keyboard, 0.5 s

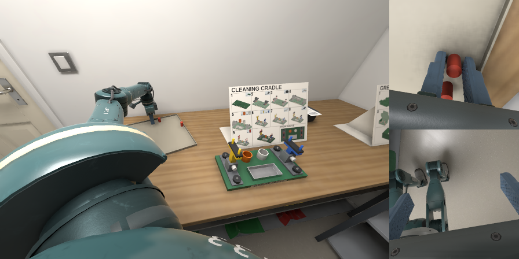R 435 147 -134, 0 100 0, 65 0 -76, 110. L -265 448 677, 0 100 0, -41 0 91, 22. Base. Head 49 37. Camera 468, 0 60 80, 100 0 0

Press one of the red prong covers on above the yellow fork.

L> d4 r20 s3 e2 x22
